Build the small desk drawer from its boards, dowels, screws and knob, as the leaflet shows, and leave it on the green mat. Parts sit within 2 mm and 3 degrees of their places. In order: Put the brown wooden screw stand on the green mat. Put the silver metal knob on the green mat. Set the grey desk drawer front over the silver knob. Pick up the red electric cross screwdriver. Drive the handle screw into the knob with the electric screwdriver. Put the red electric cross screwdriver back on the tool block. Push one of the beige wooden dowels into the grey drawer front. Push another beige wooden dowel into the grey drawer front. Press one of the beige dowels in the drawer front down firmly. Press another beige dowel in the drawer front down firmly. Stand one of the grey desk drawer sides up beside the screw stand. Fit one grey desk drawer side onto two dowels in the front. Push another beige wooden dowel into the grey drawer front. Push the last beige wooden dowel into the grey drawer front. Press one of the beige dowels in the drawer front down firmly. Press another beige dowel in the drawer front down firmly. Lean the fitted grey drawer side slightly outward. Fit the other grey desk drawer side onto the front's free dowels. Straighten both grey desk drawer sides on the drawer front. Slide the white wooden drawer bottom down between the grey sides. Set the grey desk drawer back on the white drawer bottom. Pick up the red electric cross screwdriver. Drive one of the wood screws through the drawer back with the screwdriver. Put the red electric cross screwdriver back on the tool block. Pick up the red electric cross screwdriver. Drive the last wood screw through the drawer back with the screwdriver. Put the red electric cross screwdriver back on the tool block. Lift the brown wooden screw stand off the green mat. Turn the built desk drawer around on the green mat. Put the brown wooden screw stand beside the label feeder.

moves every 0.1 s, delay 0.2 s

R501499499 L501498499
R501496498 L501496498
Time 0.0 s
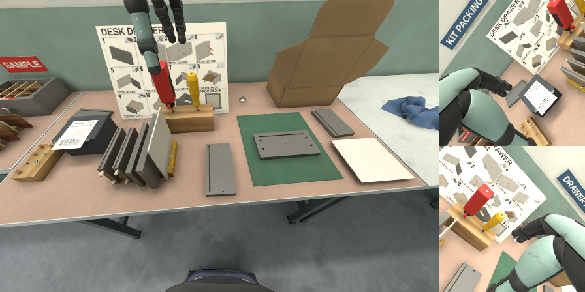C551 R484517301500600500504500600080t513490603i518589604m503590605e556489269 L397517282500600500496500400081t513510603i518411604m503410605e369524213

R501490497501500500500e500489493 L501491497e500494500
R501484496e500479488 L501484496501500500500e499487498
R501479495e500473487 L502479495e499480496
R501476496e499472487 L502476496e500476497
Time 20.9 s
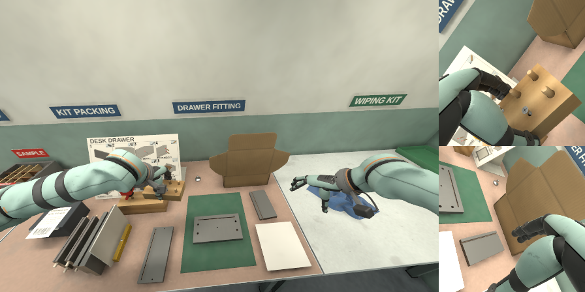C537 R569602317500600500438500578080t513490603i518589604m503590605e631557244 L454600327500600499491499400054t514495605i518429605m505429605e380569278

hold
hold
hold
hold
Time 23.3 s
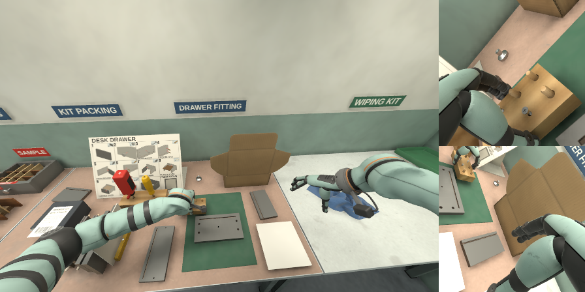C536 R570602318500600500438500578080t513490603i518589604m503590605e633558245 L470651343500600500506500400054t514495605i518429605m505429605e405600283

hold
Lt502456488i499529493m499516497
hold
L499499499
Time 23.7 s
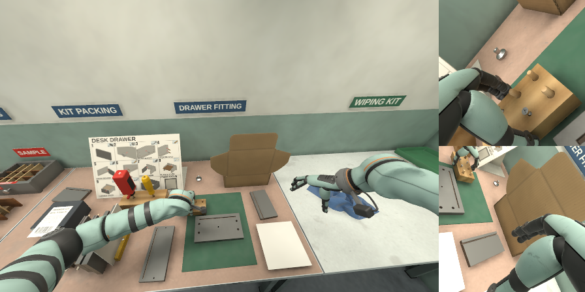C536 R570602318500600500438500578080t513490603i518589604m503590605e633558245 L470651343501600500506500400054t514495605i518429605m505429605e405601283

L499501499500499500500
L500502499
L500502499
L500501499
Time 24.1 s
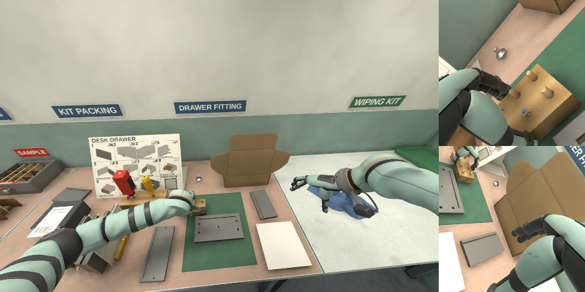C536 R570602318500600500438500578080t513490603i518589604m503590605e633558245 L470652343500600500507500400054t513495605i517429605m503429605e405601283

hold
hold
hold
hold
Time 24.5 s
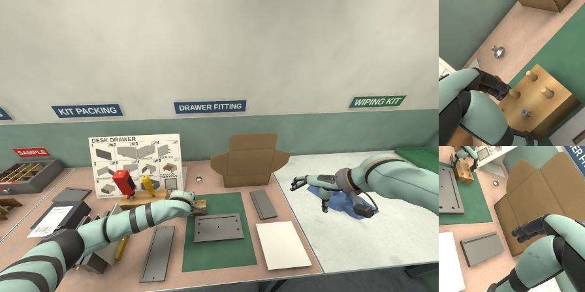C536 R570602318500600500438500578080t513490603i518589604m503590605e633558245 L470653342500600500507500400054t513495605i517429605m503429605e406602283

hold
L500498500
hold
hold
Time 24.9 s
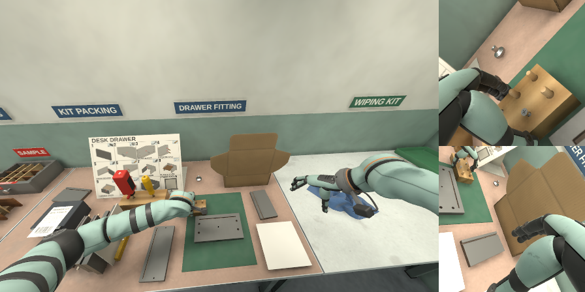C536 R570602318500600500438500578080t513490603i518589604m503590605e633558245 L470653343500600500507500400054t513495605i517429605m503429605e406602283

hold
L499499499t501476497i500515498m500508499
Lt499500500i500501500m500501500
Lt500501500i500499500m500499500
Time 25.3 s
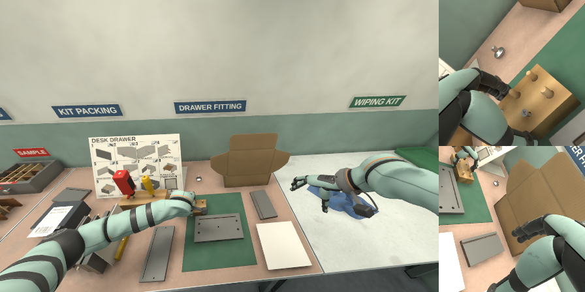C536 R570602318500600500438500578080t513490603i518589604m503590605e633558245 L470653343500600500507500400054t513495605i517429605m503429605e406602283

Lt500501500i500498500m500498500
Lt501500500i500498500m500498500
Lt500501500i500497500m500497500
Lt500507499i500492500m500492500
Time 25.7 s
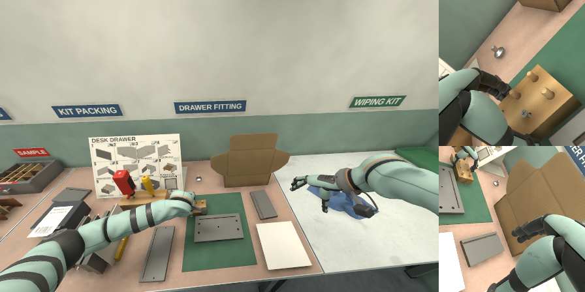C536 R570602318500600500438500578080t513490603i518589604m503590605e633558245 L470653343500600500507500400059t512498605i517427605m503427605e406602283

Li500491500m500491500
Lt500503500i500495500m500495500
Li500499500m500499500
Lt500498501i500501500
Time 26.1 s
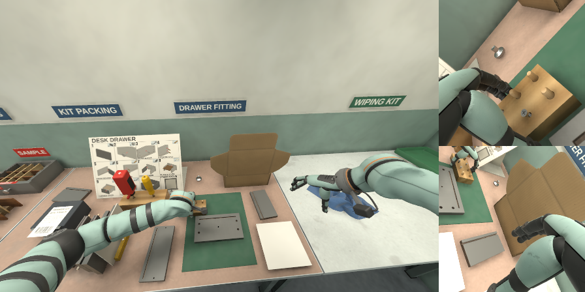C536 R570602318500600500438500578080t513490603i518589604m503590605e633558245 L470653343500600500507500400071t513503604i517420605m503420606e406602283

hold
L499495499
L499489499
L500482499e498492505
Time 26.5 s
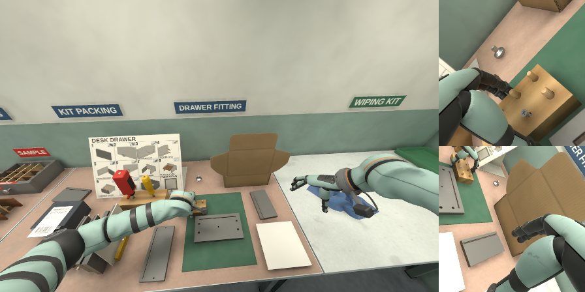C536 R570602318500600500438500578080t513490603i518589604m503590605e633558245 L470653343500600500507500400071t512503605i517419605m503419606e406602283

L500476499e497490507
L499477499
L499484499
L500490499
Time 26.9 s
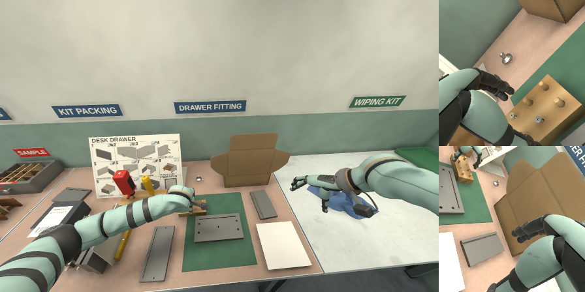C536 R570602318500600500438500578080t513490603i518589604m503590605e633557245 L470645343501600500507500400071t512502605i517419605m503419606e405599284

hold
L499498500
hold
hold
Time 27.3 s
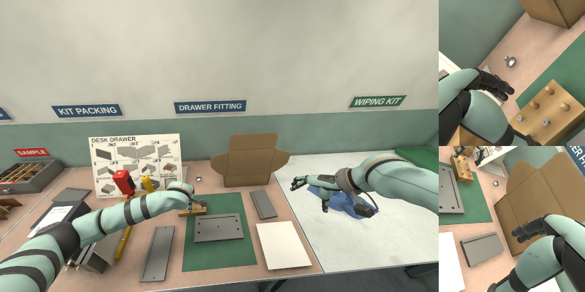C536 R570602318500600500438500578080t513490603i518589604m503590605e633557245 L470642343500600500507500400071t512502605i517419605m503419606e404597285

hold
Lt500502500i501498500m501499500
Lt500505500i502494500m501496500
Lt500507499i502493499m502493500
Lt500506499i502495499m501493500
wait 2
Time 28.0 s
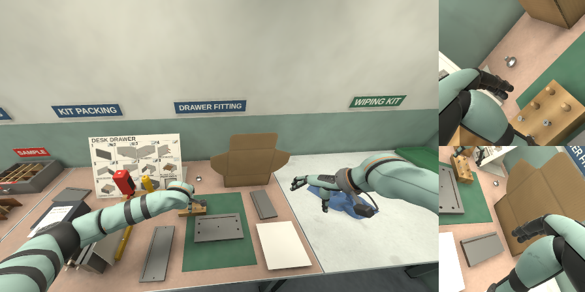C536 R570602318500600500438500578080t513490603i518589604m503590605e633557245 L470642343500600500507500400081t512507604i519413605m504415606e404597285

hold
hold
L500497511500502500500t500490501i500506501m500505500
L500496524500504500500t500485501i500511501m500511500
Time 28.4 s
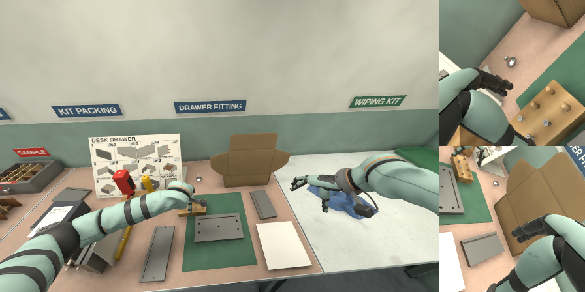C536 R570602318500600500438500578080t513490603i518589604m503590605e633557245 L470642343500600500507500400081t512510603i520411604m505411606e404597285

L501495536500506500500t500485501i500512501m500511500
L501494546501507500500t500488500i500511500m501511500
L501494550501508500500t500488500i500510500m501511500
L501493550501509500500t500488500i500509500m500512500
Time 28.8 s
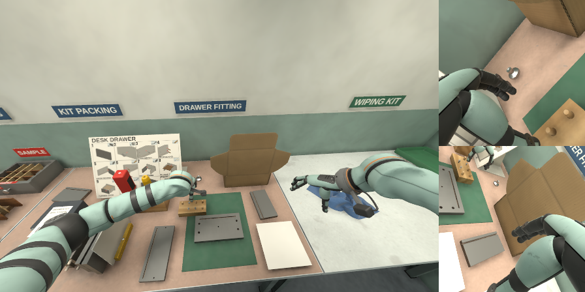C536 R570602318500600500438500578080t513490603i518589604m503590605e633557245 L471641356500600499500499400061t512496605i520423606m505421606e407594289

L501493549501509499500t500495500i500510500m500512500
L501493547501508500500t500497500i500504500m500506500
L500494539501506500500t500497500i500506500m500505500
L500495528501504500500t501491499i499505499m500505499
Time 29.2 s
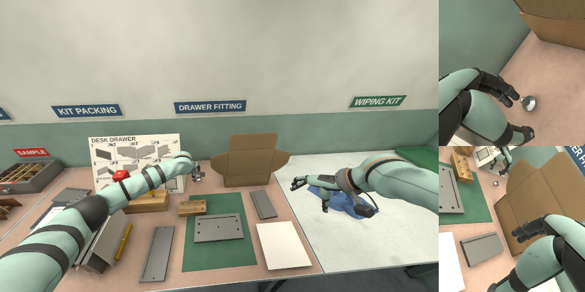C536 R570602318500600500438500578080t513490603i518589604m503590605e633557245 L471639378500600499487499401037t512485605i520435606m505436606e417588298

L500497514t500499500i500503500m500502500
L499498503501501500500t500501500
hold
Lt500501500
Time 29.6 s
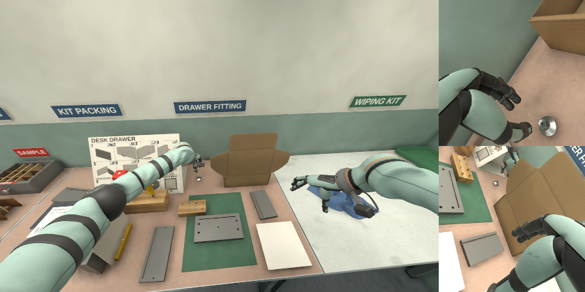C536 R570602318500600500438500578080t513490603i518589604m503590605e633557245 L472638388500600499482499402028t513480604i520440606m506440605e428584302

hold
hold
L500507498
L499516498
L499525498
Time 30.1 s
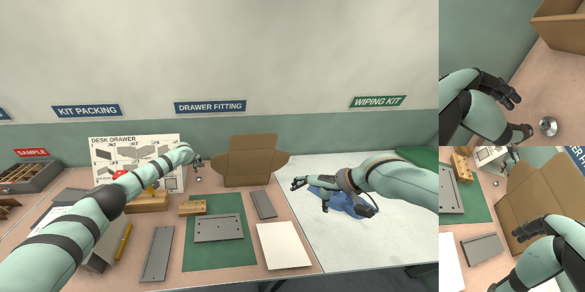C536 R570602318500600500438500578080t513490603i518589604m503590605e633557245 L472638388500600500481500402030t513482604i520439606m506439606e428584303

L499529498
L499523498
L499514499
L499506499
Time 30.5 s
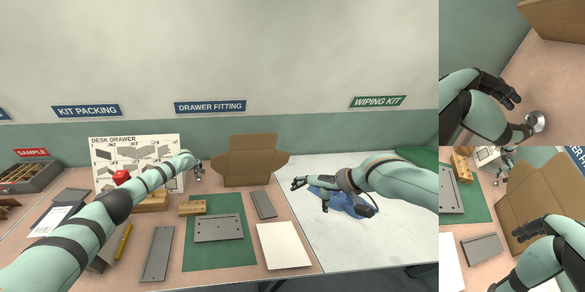C536 R570602318500600500438500578080t513490603i518589604m503590605e633557245 L472649388500600499481499402030t513482604i520439606m506439606e433588302

hold
L499498498
hold
Lt500497500i500505500m500504500
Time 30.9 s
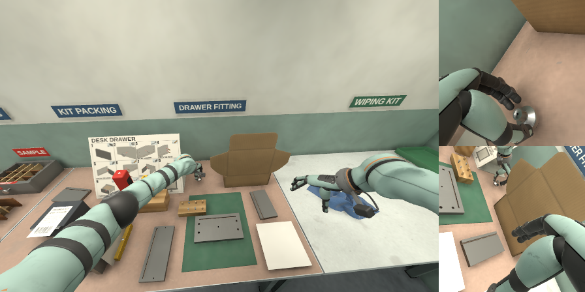C536 R570602318500600500438500578080t513490603i518589604m503590605e633557245 L472653388500600500481500402030t513482604i520439606m506439606e435589301

L499498498t500495500i500507500m500506500
L499498497t500495500i500507499m500506499
L499498497t500495500i500507499m500506499
Lt500496500i500506500m500506500
Lt500496500i500505500
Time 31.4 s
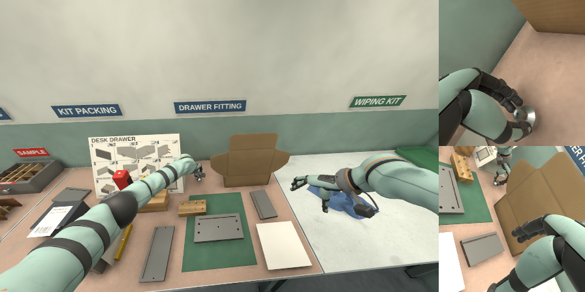C536 R570602318500600500438500578080t513490603i518589604m503590605e633557245 L472653388500600500482500402021t513478604i520446606m506444606e435589301

Lt500498500i500502500m500505500
Lt500501500i500500499m500506500
Lm500506500
Lt500496499i499502499m500501499
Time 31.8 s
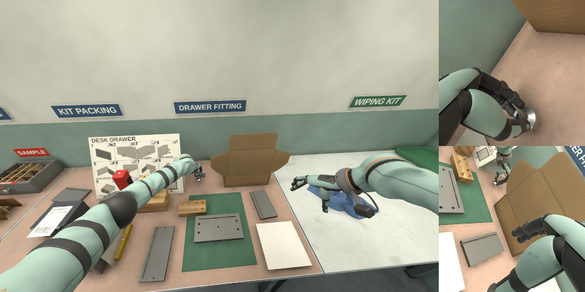C536 R570602318500600500438500578080t513490603i518589604m503590605e633557245 L472653388500600500482500402013t513475605i521450606m506450605e434589301

Lt501490498i499504500m500501499
Lt500492499m500500499
hold
L500494496m499502499e495497500
